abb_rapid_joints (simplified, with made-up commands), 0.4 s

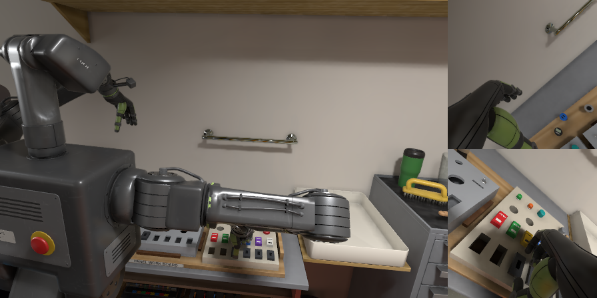R joints 73 80 -109 123 27 -41 69, 394 -318 56, 0 0 -100, 99 11 0, 28, tips 16 17 107, 16 77 107, 6 44 74, -10 40 66, -22 39 59. L joints 103 36 -69 97 71 -98 55, 528 147 427, 0 0 -100, -100 0 0, 96, tips 15 12 123, 21 -106 124, 4 -106 125, -13 -107 122, -28 -104 102. Torso joints 462. Base. Camera -393 -434 681, 93 20 -31, 22 -98 3
T_ROB_R: MoveAbsJ [73.0,80.0,-108.7,123.3,26.6,-40.8,68.8], v10, fine, tool0;
T_ROB_R: g_MoveTo 28.4;
T_ROB_R: Set_thumb [16.2,16.8,107.1];
T_ROB_R: Set_index [16.2,76.6,107.0];
T_ROB_R: Set_middle [6.0,43.8,74.2];
T_ROB_R: Set_ring [-9.9,40.3,65.7];
T_ROB_R: Set_little [-21.6,39.4,59.3];
T_ROB_L: MoveAbsJ [102.7,36.4,-68.7,96.7,71.4,-98.2,55.5], v10, fine, tool0;
T_ROB_L: g_MoveTo 96.0;
T_ROB_L: Set_thumb [15.1,12.0,123.1];
T_ROB_L: Set_index [21.1,-105.6,124.2];
T_ROB_L: Set_middle [4.0,-106.2,125.3];
T_ROB_L: Set_ring [-12.5,-106.9,121.5];
T_ROB_L: Set_little [-28.1,-104.4,102.2];
Set_torso [462.5];
Set_base [0.0,0.0,0.0];

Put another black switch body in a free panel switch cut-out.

T_ROB_R: MoveAbsJ [73.3,77.9,-112.6,121.2,21.6,-39.3,73.6], v50, fine, tool0;
T_ROB_R: g_MoveTo 28.5;
T_ROB_R: Set_thumb [16.2,15.9,107.1];
T_ROB_R: Set_index [15.8,76.3,107.0];
T_ROB_R: Set_middle [6.0,43.8,74.3];
T_ROB_R: Set_little [-21.4,39.5,59.3];
T_ROB_L: MoveAbsJ [102.6,36.4,-68.8,96.9,71.3,-98.1,55.5], v10, fine, tool0;
Set_torso [463.9];
